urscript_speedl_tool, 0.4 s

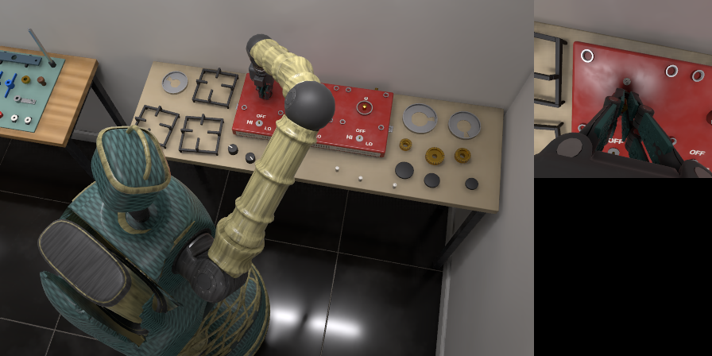R -124 1583 1035, -1 100 0, 95 1 -33, 9. Base. Camera 2482, -7 91 41, 100 8 0

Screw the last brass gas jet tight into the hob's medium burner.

speedl(in_tool([0.001, 0.001, -0.002, 0.01, 0.00, 2.10]), a=5)
rq_move(236)
set_base([0.000, 0.000, 0.000])
